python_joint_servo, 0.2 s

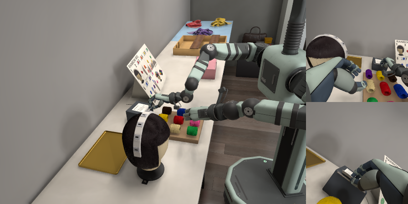R joints 101 5 53 73 52 58 10, 706 -93 92, 68 -2 -74, 66 -42 62, 0, tips 13 35 103, 18 46 104, 3 48 105, -10 48 102. L joints 114 68 66 116 21 2 -17, 540 156 202, 11 -81 -58, -99 -9 -6, 25, tips 12 -21 104, 17 -58 105, 3 -58 105, -11 -59 102. Torso joints 639. Base. Camera 728 981 769, -3 -86 -51, -99 8 -8
right.servo_j([1.756, 0.083, 0.924, 1.276, 0.905, 1.005, 0.183])
right.gripper.move(0.000)
right.move_thumb(0.013, 0.035, 0.103)
right.move_index(0.018, 0.046, 0.104)
right.move_middle(0.003, 0.048, 0.105)
right.move_ring(-0.010, 0.048, 0.102)
left.servo_j([1.997, 1.191, 1.153, 2.025, 0.363, 0.035, -0.297])
left.gripper.move(0.025)
left.move_thumb(0.012, -0.021, 0.104)
left.move_index(0.017, -0.058, 0.105)
left.move_middle(0.003, -0.058, 0.105)
left.move_ring(-0.011, -0.059, 0.102)
torso.move(0.639)
base.move(0.000, 0.000, 0.000)

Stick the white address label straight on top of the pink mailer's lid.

right.servo_j([1.757, 0.084, 0.927, 1.279, 0.909, 1.006, 0.186])
right.move_thumb(0.013, 0.040, 0.101)
right.move_index(0.017, 0.044, 0.103)
right.move_middle(0.003, 0.046, 0.104)
right.move_ring(-0.010, 0.047, 0.102)
left.servo_j([1.997, 1.191, 1.153, 2.026, 0.363, 0.035, -0.297])
left.move_thumb(0.013, -0.020, 0.104)
left.move_index(0.018, -0.058, 0.105)
left.move_ring(-0.011, -0.060, 0.102)
